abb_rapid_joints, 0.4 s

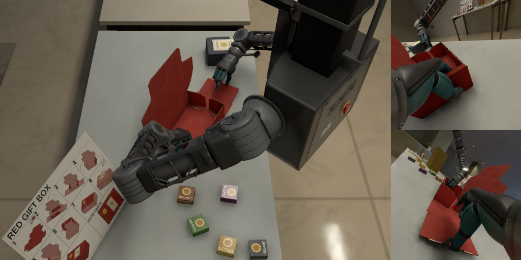R joints 30 39 -42 54 120 -82 -112, 480 -261 49, -4 47 -88, -9 88 47, 69, tips 11 -10 118, 17 95 124, 5 53 107, -11 42 94. L joints 52 45 -94 94 107 -40 -57, 372 95 31, -23 -8 -97, -7 100 -7, 3, tips 21 -37 123, 22 -55 124, 4 -54 122, -12 -54 120. Torso joints 449. Base. Camera -321 872 1416, 41 -49 -77, -76 -65 1
T_ROB_R: MoveAbsJ [30.4,39.0,-42.4,53.9,119.9,-82.5,-111.8], vmax, fine, tool0;
T_ROB_R: g_MoveTo 68.7;
T_ROB_R: Set_thumb [11.1,-9.6,118.4];
T_ROB_R: Set_index [17.0,95.2,124.1];
T_ROB_R: Set_middle [4.7,53.0,107.0];
T_ROB_R: Set_ring [-11.0,42.0,93.6];
T_ROB_L: MoveAbsJ [51.7,45.3,-93.6,93.6,106.7,-40.0,-56.8], vmax, fine, tool0;
T_ROB_L: g_MoveTo 3.0;
T_ROB_L: Set_thumb [20.5,-36.6,122.6];
T_ROB_L: Set_index [22.4,-55.3,124.0];
T_ROB_L: Set_middle [4.0,-53.9,122.0];
T_ROB_L: Set_ring [-12.5,-53.8,120.5];
Set_torso [449.0];
Set_base [0.0,0.0,0.0];

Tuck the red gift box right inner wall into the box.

T_ROB_R: MoveAbsJ [29.9,37.9,-42.2,52.9,120.8,-83.0,-112.6], vmax, fine, tool0;
T_ROB_R: g_MoveTo 94.7;
T_ROB_R: Set_thumb [16.2,-10.6,124.1];
T_ROB_R: Set_index [21.3,105.5,124.7];
T_ROB_R: Set_middle [4.1,106.2,125.4];
T_ROB_R: Set_ring [-12.2,104.1,122.3];
T_ROB_L: MoveAbsJ [51.3,44.6,-93.7,93.2,106.6,-39.2,-57.0], vmax, fine, tool0;
T_ROB_L: g_MoveTo 0.1;
T_ROB_L: Set_thumb [19.1,-64.8,110.0];
T_ROB_L: Set_index [20.5,-42.3,117.7];
T_ROB_L: Set_middle [4.2,-53.5,121.2];
T_ROB_L: Set_ring [-12.5,-54.9,120.5];
